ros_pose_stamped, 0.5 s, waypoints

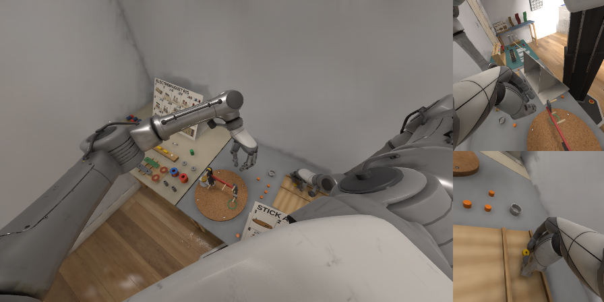R 300 -528 11, 0 0 -100, 100 -4 0, 10, tips 17 32 122, 18 69 124, 7 47 80, -11 43 72. L 390 -209 282, -18 26 -95, 83 56 -1, 10, tips 16 -37 134, 25 -64 135, 7 -64 135, -11 -65 131. Base. Head -24 52. Camera 124 -36 777, 56 -25 -79, -41 -91 0
right_pose: {position: {x: 0.3004, y: -0.5284, z: 0.0111}, orientation: {x: -0.722, y: -0.692, z: 0.000, w: 0.002}}
right_gripper: {position: 0.0096}
right_thumb: {thumb_x: 0.0167, thumb_y: 0.0321, thumb_z: 0.1220}
right_index: {index_x: 0.0182, index_y: 0.0693, index_z: 0.1237}
right_middle: {middle_x: 0.0066, middle_y: 0.0467, middle_z: 0.0803}
right_ring: {ring_x: -0.0108, ring_y: 0.0433, ring_z: 0.0718}
left_pose: {position: {x: 0.3895, y: -0.2093, z: 0.2818}, orientation: {x: -0.462, y: -0.872, z: -0.072, w: 0.141}}
left_gripper: {position: 0.0104}
left_thumb: {thumb_x: 0.0163, thumb_y: -0.0372, thumb_z: 0.1343}
left_index: {index_x: 0.0247, index_y: -0.0635, index_z: 0.1350}
left_middle: {middle_x: 0.0067, middle_y: -0.0641, middle_z: 0.1353}
left_ring: {ring_x: -0.0112, ring_y: -0.0649, ring_z: 0.1314}
base: {forward: 0.0000, left: 0.0000, turn_left: 0.000}
head: {pan: -0.420, tilt: 0.908}

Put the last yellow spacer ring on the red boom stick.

right_pose: {position: {x: 0.3001, y: -0.5283, z: 0.0074}, orientation: {x: -0.722, y: -0.692, z: 0.001, w: 0.001}}
right_gripper: {position: 0.0055}
right_thumb: {thumb_x: 0.0177, thumb_y: 0.0362, thumb_z: 0.1220}
right_index: {index_x: 0.0182, index_y: 0.0650, index_z: 0.1234}
right_middle: {middle_x: 0.0065, middle_y: 0.0470, middle_z: 0.0795}
right_ring: {ring_x: -0.0108, ring_y: 0.0433, ring_z: 0.0719}
left_pose: {position: {x: 0.3897, y: -0.2088, z: 0.2820}, orientation: {x: -0.456, y: -0.876, z: -0.073, w: 0.142}}
left_gripper: {position: 0.0105}
left_thumb: {thumb_x: 0.0167, thumb_y: -0.0371, thumb_z: 0.1343}
left_index: {index_x: 0.0247, index_y: -0.0636, index_z: 0.1350}
left_middle: {middle_x: 0.0069, middle_y: -0.0642, middle_z: 0.1350}
left_ring: {ring_x: -0.0112, ring_y: -0.0652, ring_z: 0.1314}
base: {forward: 0.0000, left: -0.0002, turn_left: 0.001}
